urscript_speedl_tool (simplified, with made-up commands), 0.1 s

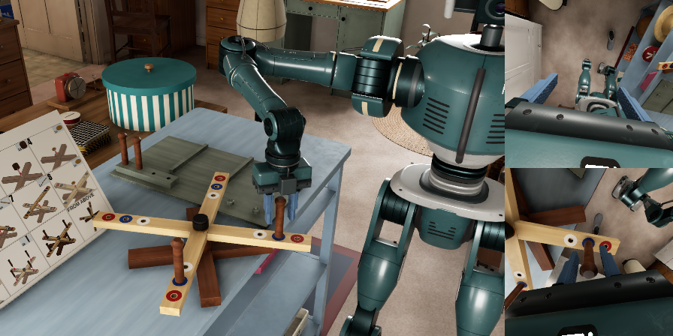R 72 623 882, 1 100 -2, 96 -1 27, 39. L 509 340 720, 0 100 0, -90 0 44, 110. Base. Camera 1604, 1 50 87, 100 -2 0

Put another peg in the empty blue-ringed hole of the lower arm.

right: speedl(in_tool([-0.003, 0.000, -0.173, 0.00, 0.04, 0.00]), a=5)
right: rq_move(165)
left: speedl(in_tool([0.000, 0.000, 0.000, 0.00, 0.00, 0.00]), a=5)
left: rq_move(0)
set_base([0.000, 0.000, 0.00])
